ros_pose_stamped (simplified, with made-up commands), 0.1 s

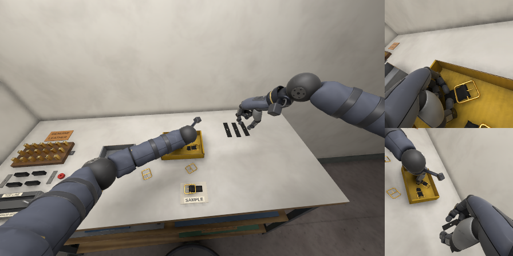R 536 -201 221, 0 0 -100, 70 71 0, 12, tips 15 28 124, 16 66 125, 6 44 74, -10 40 66, -22 39 60. L 604 82 -2, 12 -8 -99, -55 -84 0, 3, tips 18 -34 106, 18 -60 107, 6 -43 74, -10 -40 66, -22 -39 59. Base. Head 0 46. Camera 130 -1 621, 69 0 -72, 0 -100 0
right_pose: {position: {x: 0.5360, y: -0.2006, z: 0.2212}, orientation: {x: -0.379, y: -0.926, z: 0.000, w: 0.000}}
right_gripper: {position: 0.0120}
right_thumb: {thumb_x: 0.0151, thumb_y: 0.0278, thumb_z: 0.1239}
right_index: {index_x: 0.0155, index_y: 0.0658, index_z: 0.1254}
right_middle: {middle_x: 0.0063, middle_y: 0.0436, middle_z: 0.0745}
right_ring: {ring_x: -0.0101, ring_y: 0.0398, ring_z: 0.0661}
right_little: {little_x: -0.0216, little_y: 0.0389, little_z: 0.0599}
left_pose: {position: {x: 0.6037, y: 0.0823, z: -0.0024}, orientation: {x: 0.956, y: -0.285, z: 0.068, w: 0.020}}
left_gripper: {position: 0.0030}
left_thumb: {thumb_x: 0.0179, thumb_y: -0.0337, thumb_z: 0.1058}
left_index: {index_x: 0.0184, index_y: -0.0603, index_z: 0.1074}
left_middle: {middle_x: 0.0065, middle_y: -0.0431, middle_z: 0.0739}
left_ring: {ring_x: -0.0099, ring_y: -0.0401, ring_z: 0.0657}
left_little: {little_x: -0.0217, little_y: -0.0393, little_z: 0.0594}
base: {forward: 0.0000, left: 0.0000, turn_left: 0.000}
head: {pan: 0.001, tilt: 0.804}

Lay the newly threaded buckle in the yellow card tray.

right_pose: {position: {x: 0.5366, y: -0.2002, z: 0.2210}, orientation: {x: -0.379, y: -0.926, z: 0.000, w: 0.001}}
right_gripper: {position: 0.0122}
right_thumb: {thumb_x: 0.0152, thumb_y: 0.0275, thumb_z: 0.1239}
right_index: {index_x: 0.0154, index_y: 0.0661, index_z: 0.1254}
right_ring: {ring_x: -0.0101, ring_y: 0.0398, ring_z: 0.0660}
right_little: {little_x: -0.0217, little_y: 0.0389, little_z: 0.0597}
left_pose: {position: {x: 0.6027, y: 0.0831, z: -0.0005}, orientation: {x: 0.956, y: -0.285, z: 0.064, w: 0.021}}
left_gripper: {position: 0.0066}
left_thumb: {thumb_x: 0.0169, thumb_y: -0.0306, thumb_z: 0.1078}
left_index: {index_x: 0.0174, index_y: -0.0622, index_z: 0.1083}
left_middle: {middle_x: 0.0065, middle_y: -0.0431, middle_z: 0.0740}
left_ring: {ring_x: -0.0099, ring_y: -0.0401, ring_z: 0.0658}
left_little: {little_x: -0.0215, little_y: -0.0393, little_z: 0.0595}
